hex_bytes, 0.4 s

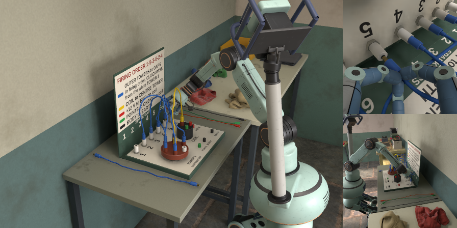R -30 935 1789, -70 66 -26, -62 -75 -24, 2, tips 0 -6 128, 10 3 133, -10 2 133. Base. Camera 1048, 0 47 89, 100 0 0

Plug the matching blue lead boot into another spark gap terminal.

7DD7FC84B800800800FFF800800800800800800800800800800800800
